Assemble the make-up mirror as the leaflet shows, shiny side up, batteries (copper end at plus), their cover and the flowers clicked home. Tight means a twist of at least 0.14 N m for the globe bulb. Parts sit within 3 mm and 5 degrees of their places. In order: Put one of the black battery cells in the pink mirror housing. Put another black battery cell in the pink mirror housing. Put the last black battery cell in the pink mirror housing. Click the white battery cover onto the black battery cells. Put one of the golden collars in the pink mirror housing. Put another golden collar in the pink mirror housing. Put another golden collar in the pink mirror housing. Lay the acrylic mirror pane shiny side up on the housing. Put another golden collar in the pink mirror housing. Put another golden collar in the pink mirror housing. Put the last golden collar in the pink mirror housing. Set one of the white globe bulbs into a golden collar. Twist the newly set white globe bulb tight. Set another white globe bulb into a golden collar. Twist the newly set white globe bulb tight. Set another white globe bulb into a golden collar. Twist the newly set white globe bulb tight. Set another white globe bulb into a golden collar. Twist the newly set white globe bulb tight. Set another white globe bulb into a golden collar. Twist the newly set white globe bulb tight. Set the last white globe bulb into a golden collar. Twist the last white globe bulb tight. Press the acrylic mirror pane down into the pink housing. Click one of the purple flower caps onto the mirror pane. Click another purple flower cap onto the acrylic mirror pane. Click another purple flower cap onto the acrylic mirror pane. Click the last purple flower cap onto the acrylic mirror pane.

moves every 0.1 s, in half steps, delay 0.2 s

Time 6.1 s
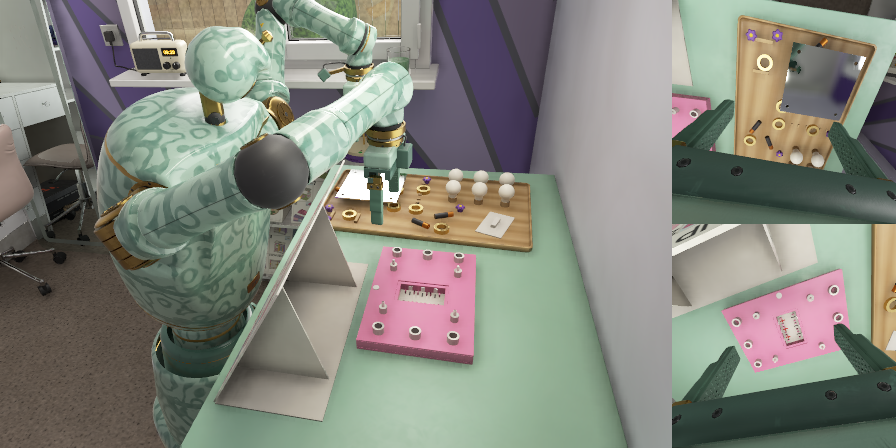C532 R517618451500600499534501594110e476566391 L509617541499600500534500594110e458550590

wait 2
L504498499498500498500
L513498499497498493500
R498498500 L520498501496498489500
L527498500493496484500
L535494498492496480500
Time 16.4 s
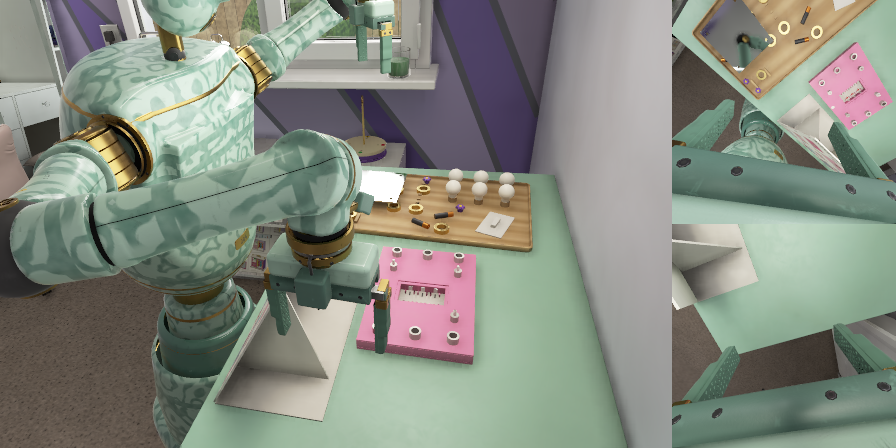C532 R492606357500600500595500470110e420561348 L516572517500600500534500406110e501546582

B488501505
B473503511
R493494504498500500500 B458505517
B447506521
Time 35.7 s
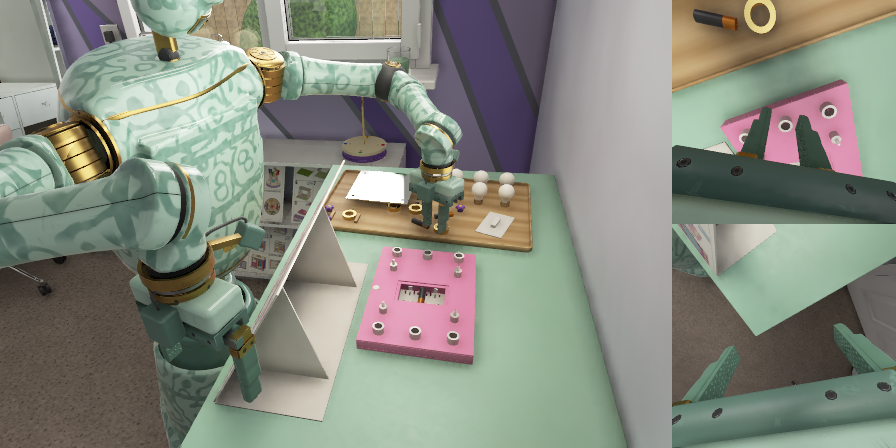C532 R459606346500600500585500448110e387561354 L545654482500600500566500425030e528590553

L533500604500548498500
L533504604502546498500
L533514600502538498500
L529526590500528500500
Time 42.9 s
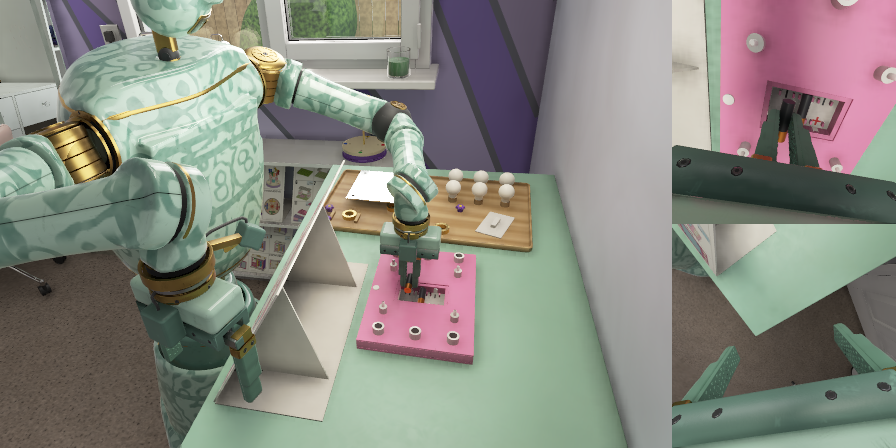C532 R459606346500600500585500448110e387561354 L526662446500600500596501473013e526603519

hold
hold
L500498502500498500500
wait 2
L500500502
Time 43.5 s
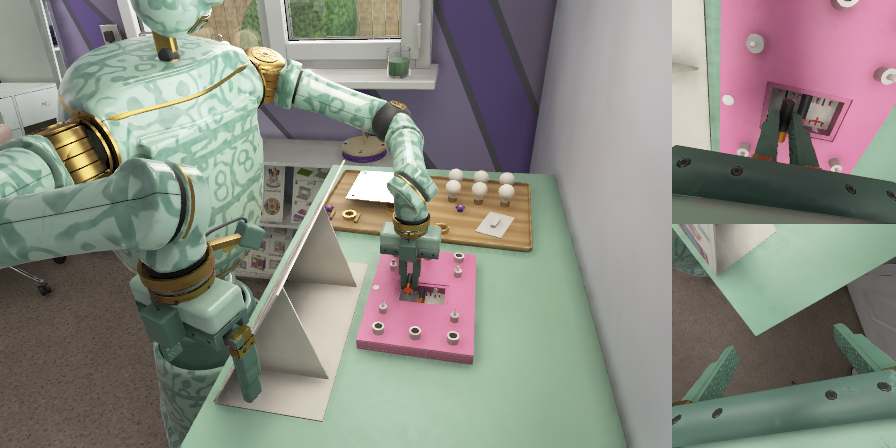C532 R459606346500600500585500448110e387561354 L526662446500600500596500473013e526603519

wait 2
L498518502
L500534502
L500538502
L500530502
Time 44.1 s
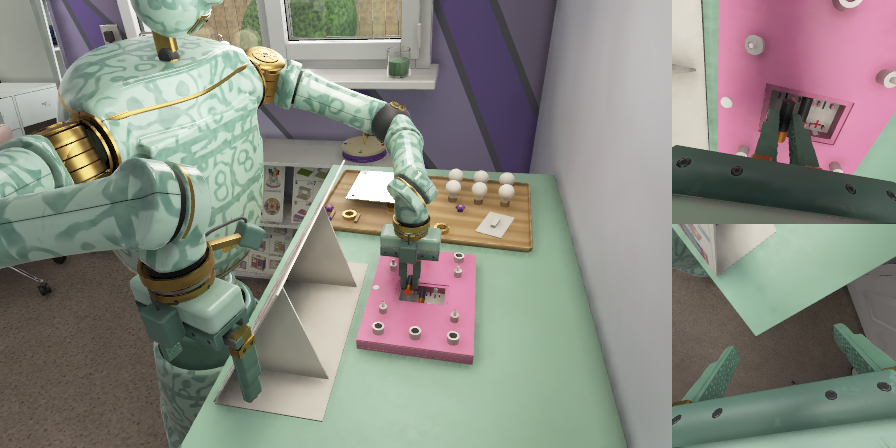C532 R459606346500600500585500448110e387561354 L526665447499600500596501473013e526604520

L498528502500500498500
L498524500
L500522502
hold
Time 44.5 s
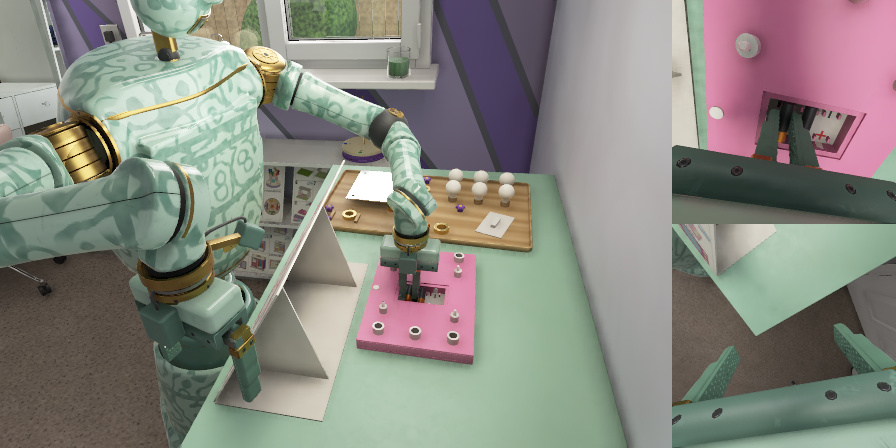C532 R459606346500600500585500448110e387561354 L526670447500600500596500473013e524607519

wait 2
L500506502
L500500502
L500498502
L500498502500500500510
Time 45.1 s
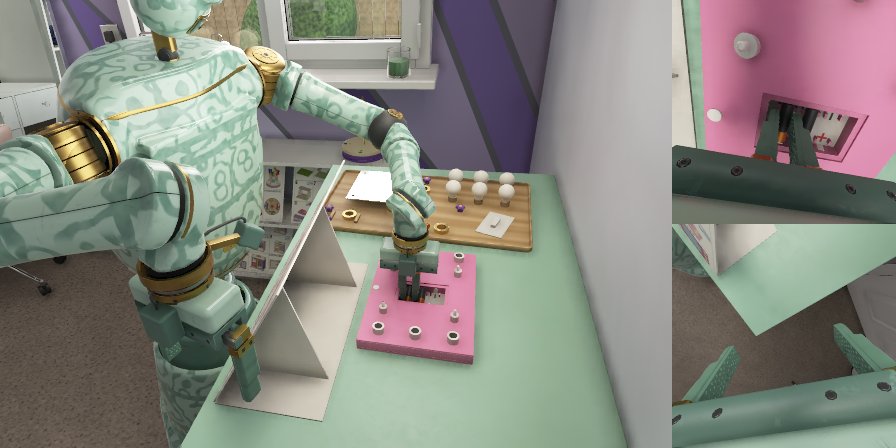C532 R458606346500600500585500448110e387561354 L526671447500600500596500473013e524608519

L500498502500500500503
L498494502
L498476500
L500456502500502500500
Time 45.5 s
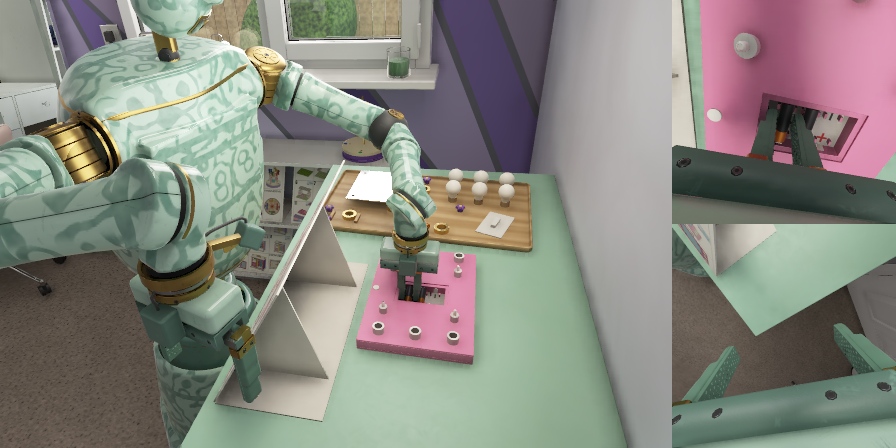C532 R459606346500600500585500448110e387561354 L526671447500600500596500474016e524608519

L502438512500508500500
L504432526500520500500
L511440554500548500500
L517458580500574500514
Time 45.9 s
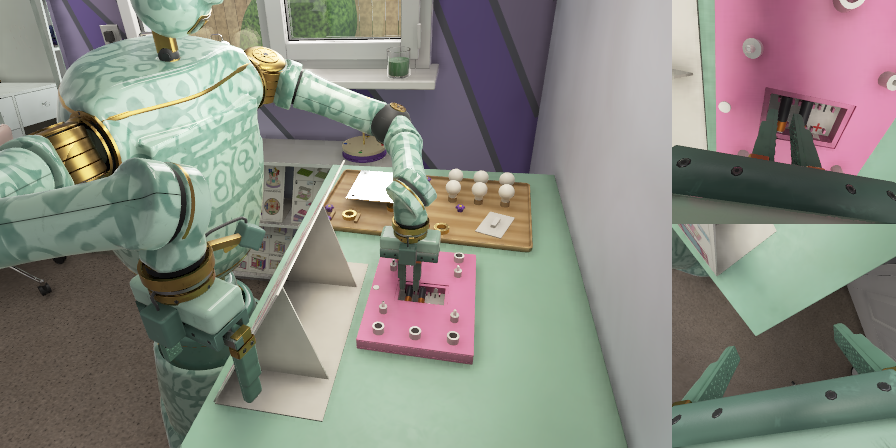C532 R459606345500600500585500448110e387561354 L526664448500600500596500471016e526603521

L521476596500592498500
L523488604500600498500
L523496606500602500500
L523498604500602500500
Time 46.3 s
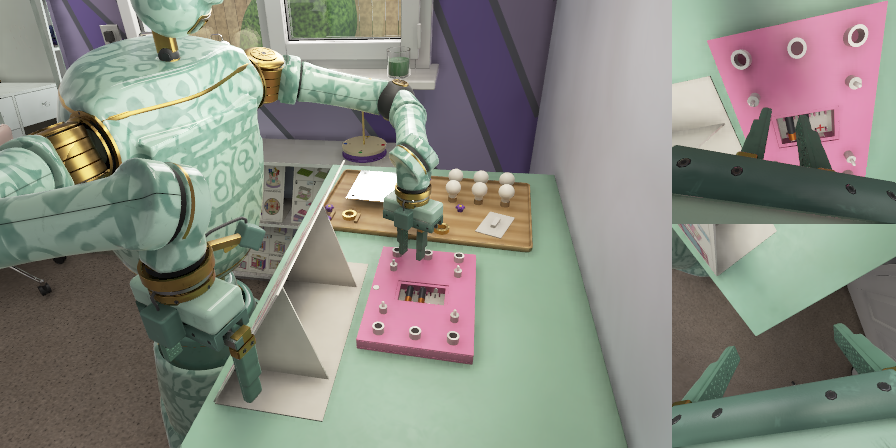C532 R459606346500600500585500448110e387561354 L530654463501600500572499430030e530594536

L523500604502602498500
L523500604502602498500
L523502606500602498500
L523506606500600498500
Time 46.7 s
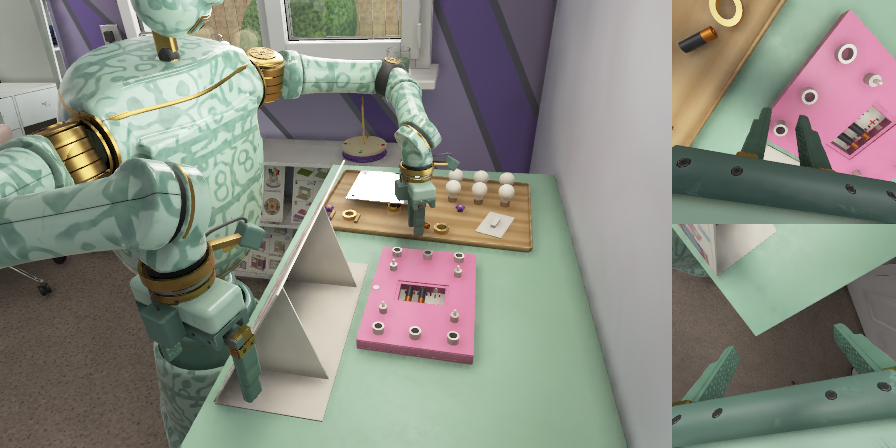C532 R459606346500600500585500448110e387561354 L534654482500600499515499401030e527587557

L523516600502584498500
L521528588502564498500
L513536562500536500500
L508534534500514500500
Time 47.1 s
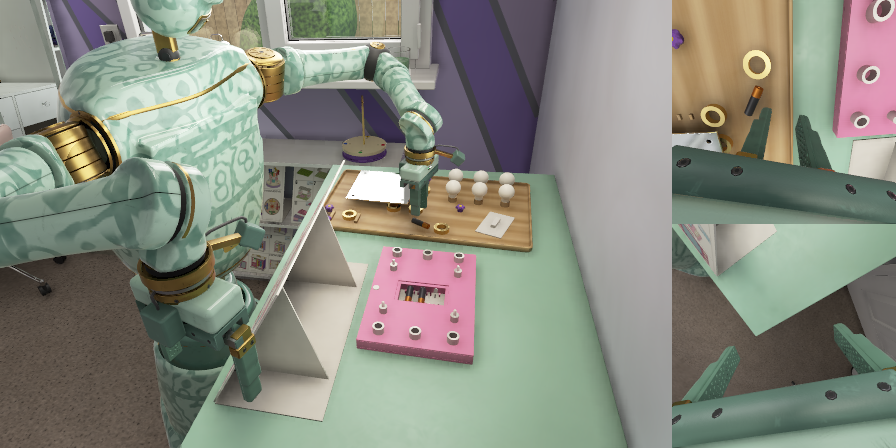C532 R459606346500600500585500448110e387561354 L540655506500600500440500420030e519582574

L502522512
L500508502
hold
hold
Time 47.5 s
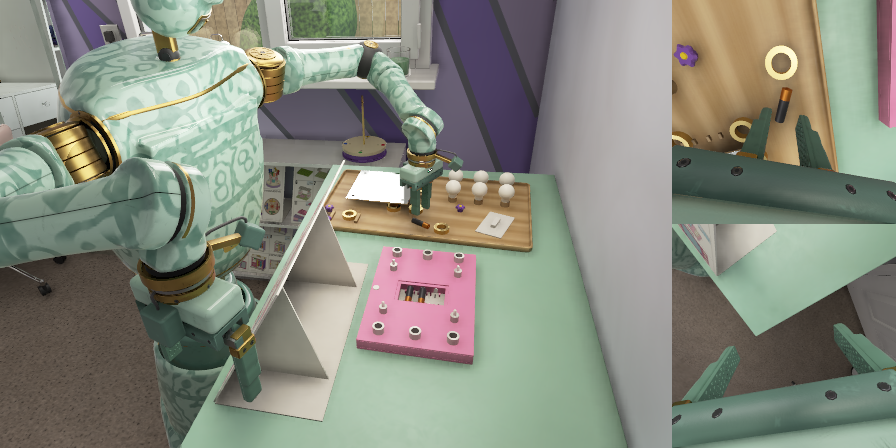C532 R459606346500600500585500448110e387561354 L542662515500600500428500431030e516583579

L500514500
L502530500
L502538500
L502538500
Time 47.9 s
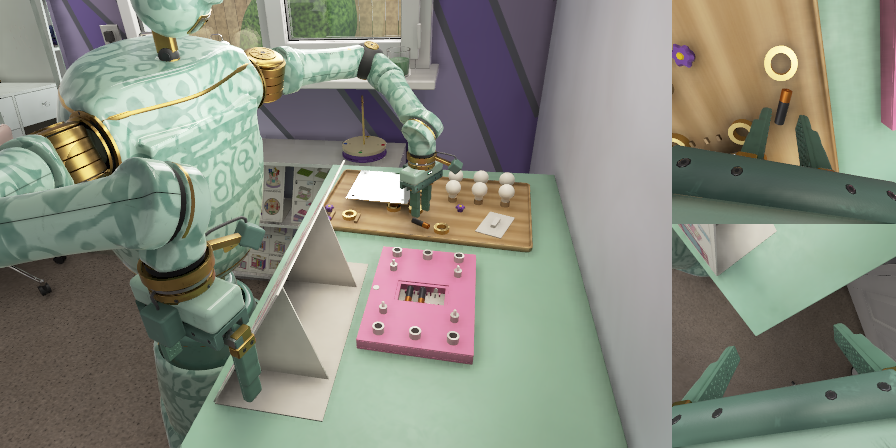C532 R459606346500600500585500448110e387561354 L542664515500600500428500431030e516583579

L500530498
L500522500
hold
hold
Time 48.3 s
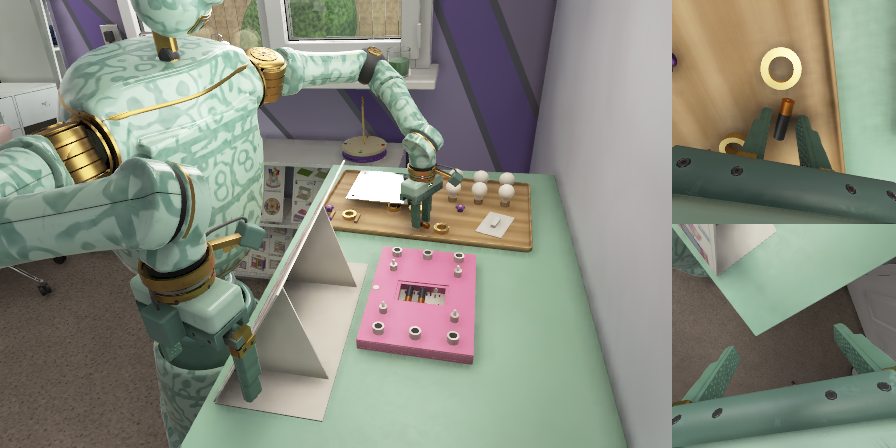C532 R459606346500600500585500448110e387561354 L542672515500600500428500431030e517586577

hold
L498500500500500500470
hold
hold
L500498500
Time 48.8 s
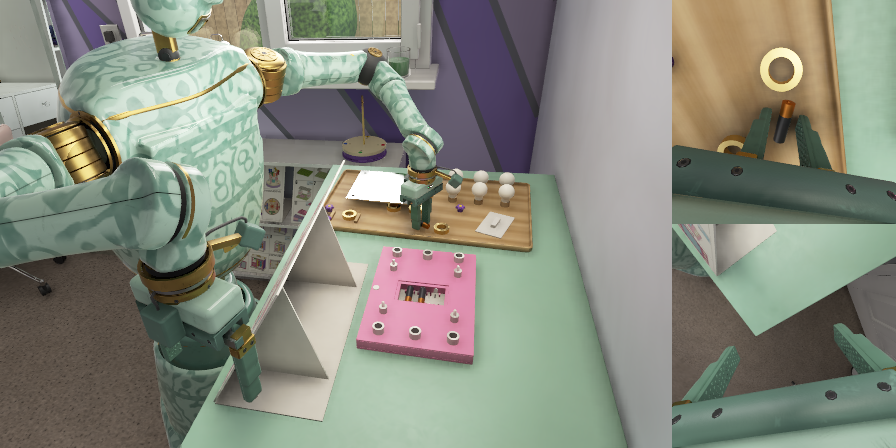C532 R459606346500600500585500448110e387561354 L542672515500600500428500431030e517586576

hold
hold
L500478500
L498452498500502500500
L498430484500508500500e502474502
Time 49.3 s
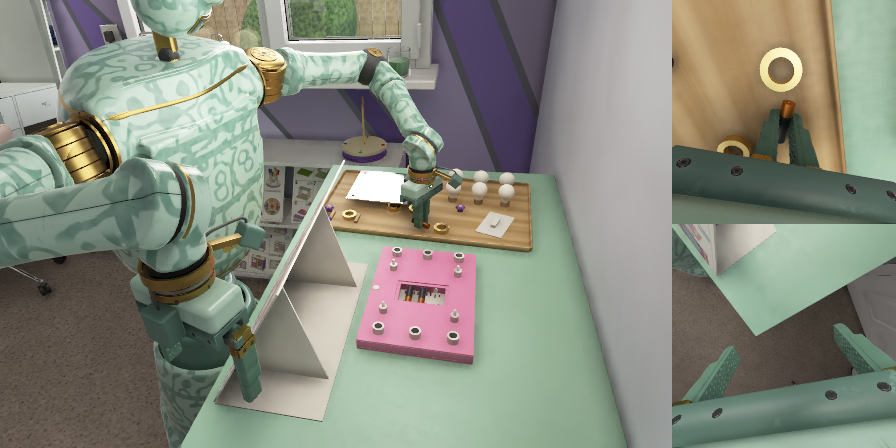C532 R459606346500600500585500448110e387561354 L542672515500600500428500431013e517586576

L496420464500518500500e512472488
L495432434500532500500
L493454410502542500500
L495476396500546500500
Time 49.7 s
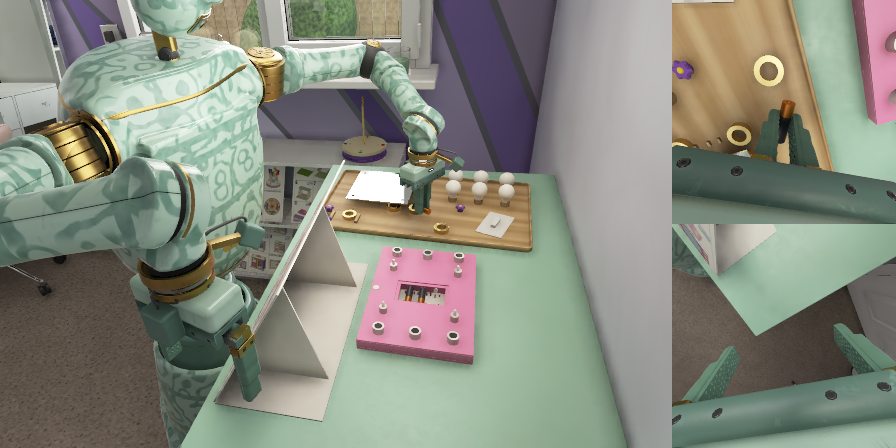C532 R459606346500600500585500448110e387561354 L542657510500600500422500438013e518582576

L495488392500546500500
L493496392500546500500
L493498392498548498500
L493498392498548498500
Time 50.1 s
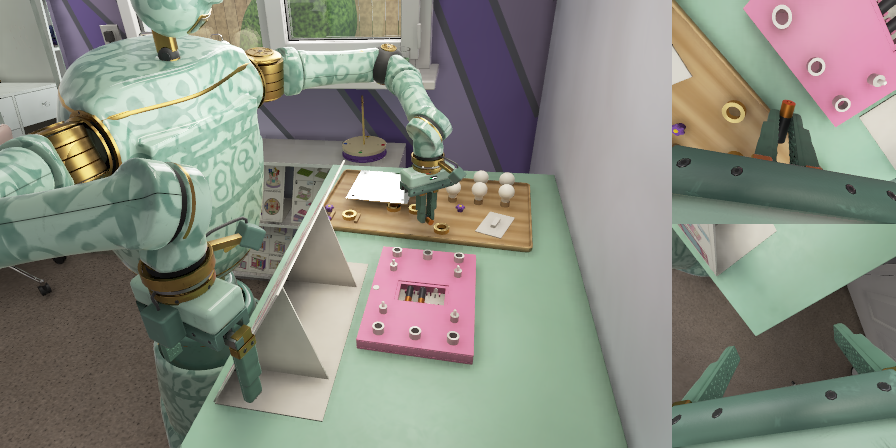C532 R459606346500600500585500448110e387561354 L541653488500600501406500467013e526581560

L495500392498546500500
L495502392498546500500
L495508394498546498500
L495518400498536498500
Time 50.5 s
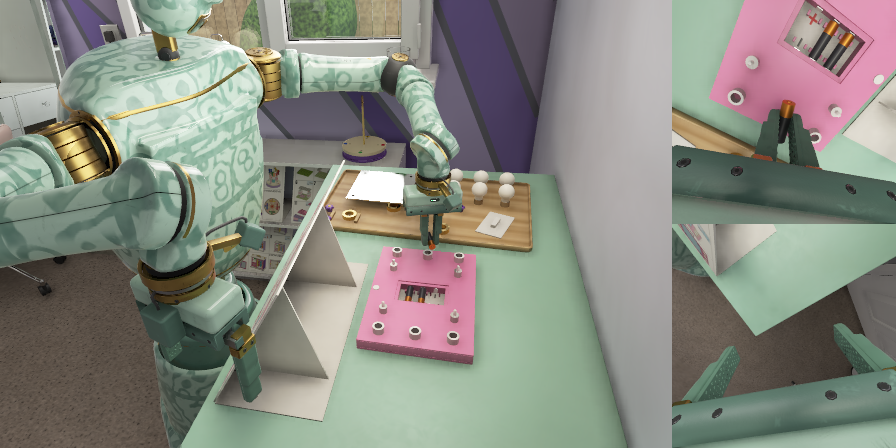C532 R459606346500600500585500448110e387561354 L540653465499600500400499500013e531582539

L495530412498526498500
L497540442498514500500
L498540472
L500526492
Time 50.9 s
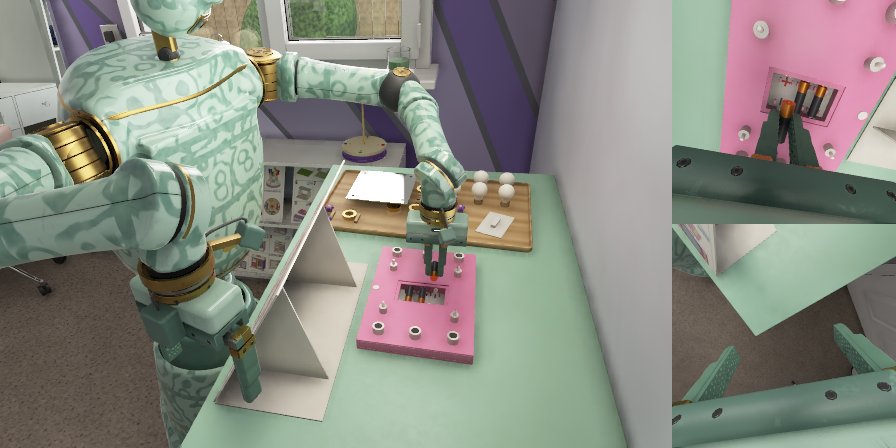C532 R459606345500600500585500448110e387561354 L539658445500600500403500525013e530584517

L500508500500500498500
hold
hold
L502516502
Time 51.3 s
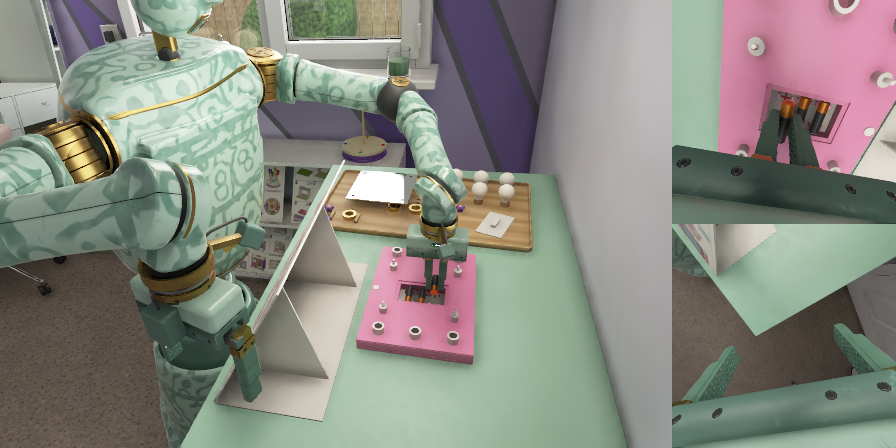C532 R459606346500600500585500448110e387561354 L539662443500600500403500526013e529588513

L502530504
L500534504
L500526502
L500522500
